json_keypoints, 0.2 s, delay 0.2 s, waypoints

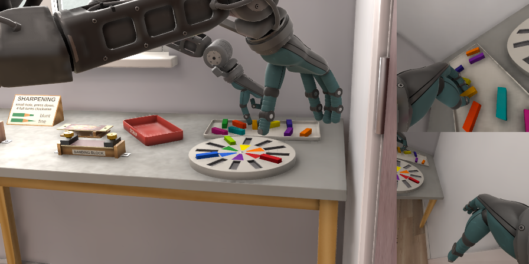R 300 -353 217, 0 0 -100, 96 29 0, 96, tips 15 -12 123, 21 106 124, 4 106 125, -13 107 122. L 494 295 24, 0 0 -100, -92 39 1, 12, tips 15 -34 124, 24 -61 125, 6 -60 125, -10 -41 64. Base. Camera -27 -1016 428, 25 92 -30, 96 -27 -4
{"right": {"points": [300.8, -352.9, 336.7, 244.9, -370.1, 217.0, 356.0, -336.9, 216.5], "thumb": [14.9, -12.0, 123.1], "index": [21.1, 105.6, 124.2], "middle": [3.9, 106.3, 125.3], "ring": [-12.5, 106.7, 121.6]}, "left": {"points": [494.8, 294.6, 143.8, 479.7, 301.2, 23.9, 509.0, 288.9, 23.7], "thumb": [15.4, -33.7, 124.2], "index": [23.8, -60.9, 125.1], "middle": [6.4, -60.0, 125.3], "ring": [-10.0, -40.5, 64.0]}, "base": [0.0, 0.0, 0.000]}

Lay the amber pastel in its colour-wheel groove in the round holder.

{"right": {"points": [300.8, -353.6, 337.6, 244.8, -370.8, 217.9, 356.0, -337.6, 217.4]}, "left": {"points": [490.1, 275.1, 172.3, 480.4, 279.1, 52.3, 498.8, 271.3, 52.2], "thumb": [15.9, -37.8, 123.1], "index": [23.6, -58.0, 124.3], "middle": [6.4, -56.8, 124.4], "ring": [-10.0, -41.1, 59.8]}, "base": [0.0, -0.1, 0.000]}
